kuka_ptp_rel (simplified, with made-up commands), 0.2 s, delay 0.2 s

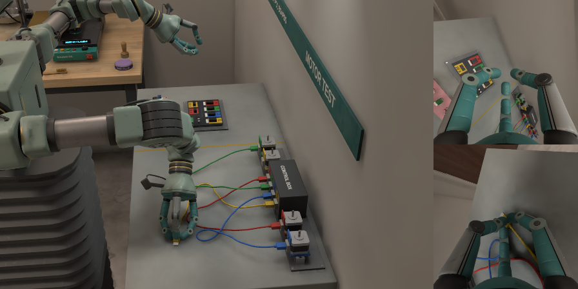R joints 96 1 -132 92 -122 122 141, 430 -173 15, -11 -76 -64, 10 63 -77, 6, tips 0 -5 145, 13 3 146, -14 3 145. L joints 92 81 -77 127 83 -90 -94, 513 440 248, 75 17 -64, 63 14 76, 21, tips 0 18 147, 16 -9 147, -16 -9 146. Torso joints 367. Base. Camera 453 -1151 914, 7 83 -55, 100 -9 -1

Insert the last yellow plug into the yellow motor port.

R: PTP_REL {A1 3.02, A2 -2.31, A3 0.30, A4 2.34, A5 -1.00, A6 -0.84, A7 -2.94}
R: GRIP(0.0)
R: SET_index({index_x -0.6, index_y -0.9, index_z -1.1})
L: GRIP(21.0)
